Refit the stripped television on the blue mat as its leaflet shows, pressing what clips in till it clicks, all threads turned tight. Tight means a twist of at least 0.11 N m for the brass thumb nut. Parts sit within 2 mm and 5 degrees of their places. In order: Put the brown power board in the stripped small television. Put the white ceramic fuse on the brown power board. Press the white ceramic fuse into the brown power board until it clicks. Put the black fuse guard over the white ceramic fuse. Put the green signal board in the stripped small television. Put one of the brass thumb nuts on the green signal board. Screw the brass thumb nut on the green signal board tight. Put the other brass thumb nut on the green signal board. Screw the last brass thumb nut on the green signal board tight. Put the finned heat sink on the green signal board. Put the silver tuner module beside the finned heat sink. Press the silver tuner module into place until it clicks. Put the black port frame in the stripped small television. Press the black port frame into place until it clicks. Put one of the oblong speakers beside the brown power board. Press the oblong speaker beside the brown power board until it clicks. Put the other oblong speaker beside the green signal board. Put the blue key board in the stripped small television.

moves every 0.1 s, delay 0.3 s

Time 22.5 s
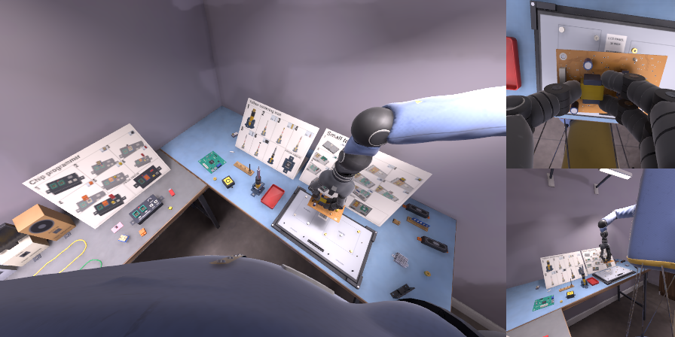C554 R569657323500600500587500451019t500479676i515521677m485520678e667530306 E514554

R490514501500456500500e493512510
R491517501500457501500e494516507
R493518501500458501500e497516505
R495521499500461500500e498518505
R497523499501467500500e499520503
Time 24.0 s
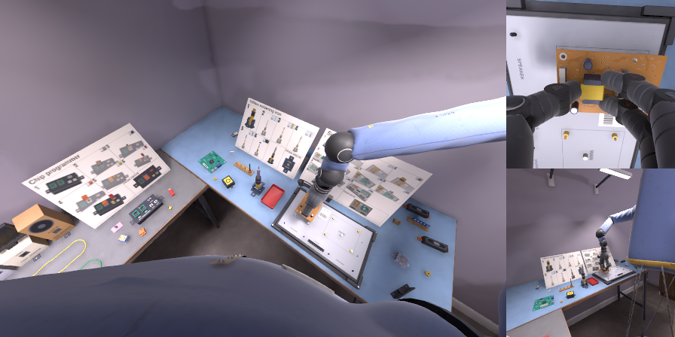C554 R562678324500600500562500579019t500479676i515521677m485520678e659546318 E514554

R498501497501500500500
hold
hold
hold
R499499500
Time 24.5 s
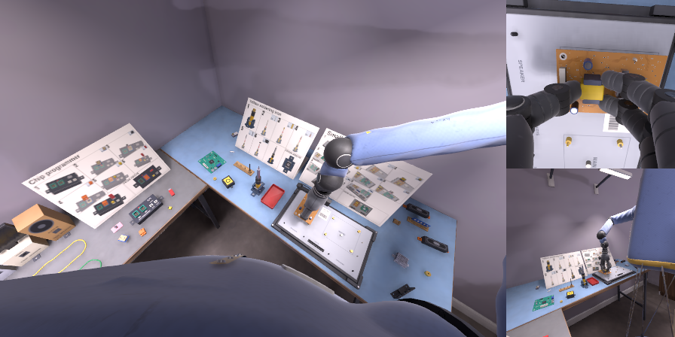C554 R561681322499600502561499579019t500479676i515521677m485520678e659549318 E514554

hold
R500499499
hold
R499499499
hold
hold
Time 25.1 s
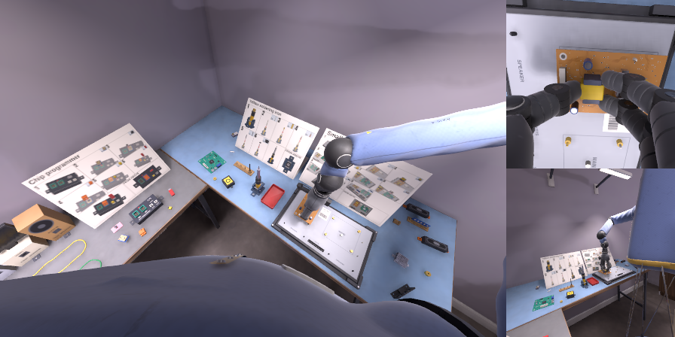C554 R561681322499600502561499579019t500479676i515521677m485520678e659549318 E514554

R498499499500499499500
hold
R498501499
R499503499
R499504499
R499504500
